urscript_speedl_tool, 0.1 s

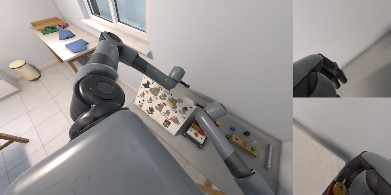R 388 609 298, 0 100 0, 72 0 70, 20, tips 9 29 123, 25 67 124, 6 64 123, -13 40 61. L 199 559 511, -17 98 9, -50 -1 -86, 35, tips 16 -21 124, 26 -72 125, 6 -73 125, -13 -40 67. Base. Head 50 55. Camera 1534, 0 82 57, 100 0 0

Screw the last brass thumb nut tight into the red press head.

speedl(in_tool([0.002, 0.001, 0.004, 0.01, -0.01, -1.94]), a=5) # right
rq_move(193) # right
set_thumb([0.003, -0.013, -0.001]) # right
set_index([0.001, 0.011, 0.001]) # right
set_middle([0.000, 0.022, 0.000]) # right
set_ring([0.000, 0.000, 0.000]) # right
speedl(in_tool([0.000, 0.000, 0.000, 0.00, 0.00, 0.00]), a=5) # left
rq_move(164) # left
set_thumb([0.000, 0.000, 0.000]) # left
set_index([0.000, 0.000, 0.000]) # left
set_middle([0.000, 0.000, 0.000]) # left
set_ring([0.000, 0.000, 0.000]) # left
set_base([0.000, 0.000, 0.00])
set_head([0.00, 0.00])
